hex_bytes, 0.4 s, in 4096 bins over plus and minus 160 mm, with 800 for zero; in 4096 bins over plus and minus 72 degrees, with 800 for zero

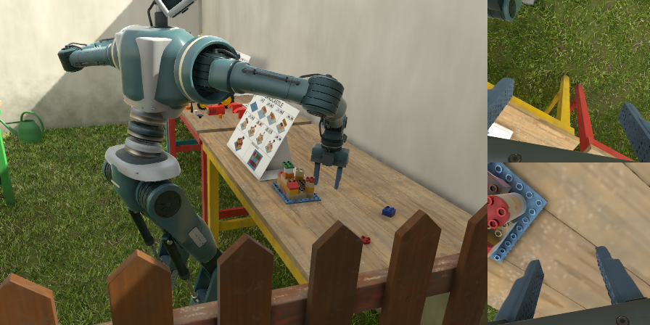R 278 556 1221, -2 100 3, 93 3 -37, 56. L -379 370 1725, 0 100 0, -63 0 77, 110. Base. Camera 653, 1 37 93, 100 -2 0

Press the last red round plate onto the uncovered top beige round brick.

5F0A678968277F8B937E8800800800800800800000800800800
